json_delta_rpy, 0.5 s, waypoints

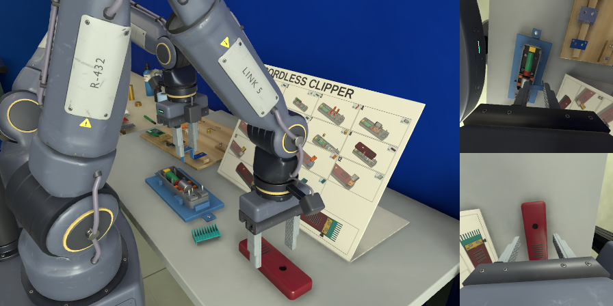R 348 -299 40, 0 0 -100, -100 2 0, 68. L 363 27 109, 0 0 -100, 99 16 0, 29. Base. Camera 17 -665 469, 50 74 -44, 82 -57 -3

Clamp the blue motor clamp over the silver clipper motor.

{"right": {"position": {"x": 0.0, "y": -0.1, "z": 0.0}}, "left": {"position": {"x": -27.2, "y": -29.0, "z": -37.7}, "rotation": {"roll": -0.2, "pitch": 0.1, "yaw": -9.3}, "grip": 0.19}}
